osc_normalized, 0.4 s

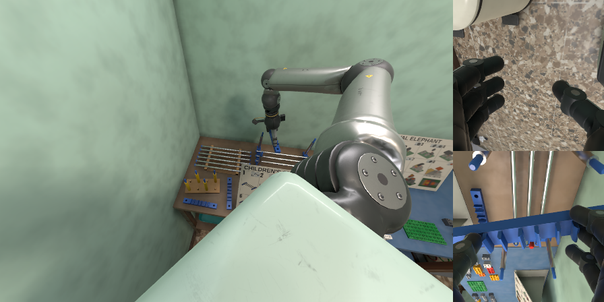R 368 -616 1031, -18 -21 -96, 72 -70 2, 99, tips 0 -58 144, 23 49 147, 0 58 146, -23 48 147. L -193 315 524, -32 25 -91, 50 -77 -39, 50, tips 0 34 145, 23 -33 147, 0 -33 147, -23 -33 147. Base. Head -41 52. Camera 108 -52 1616, 47 -41 -78, -66 -75 0

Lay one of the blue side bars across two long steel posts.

[0.003, 0.008, 0.005, -0.003, -0.001, 0.003, -0.33, 0.000, 0.000, 0.000, 0.000, 0.000, 0.000, 0.000, 0.000, 0.000, 0.000, 0.000, 0.000, 0.003, 0.005, -0.001, 0.000, 0.000, 0.000, 0.21, 0.000, 0.000, 0.000, 0.000, 0.000, 0.000, 0.000, 0.000, 0.000, 0.000, 0.000, 0.000, -0.084, -0.075, -0.138, 0.000, 0.000]
